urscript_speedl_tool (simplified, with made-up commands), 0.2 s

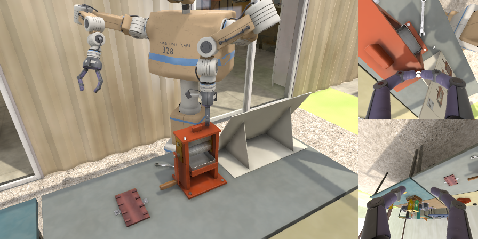R -449 451 1143, -18 84 -50, 97 7 -23, 54, tips 0 -35 146, 0 35 146. L 89 534 919, 0 100 -1, 10 1 99, 8, tips 0 12 129, 0 -12 130. Base. Camera 788, -2 49 87, 100 5 0

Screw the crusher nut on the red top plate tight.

right: speedl(in_tool([0.000, 0.000, 0.000, 0.00, 0.00, 0.00]), a=5)
right: rq_move(145)
right: set_thumb([0.000, 0.000, 0.000])
right: set_index([0.000, 0.000, 0.000])
left: speedl(in_tool([0.001, 0.000, -0.004, 0.00, -0.01, -1.04]), a=5)
left: rq_move(231)
left: set_thumb([0.000, 0.031, 0.010])
left: set_index([0.000, -0.045, 0.015])
set_base([0.000, 0.000, 0.00])
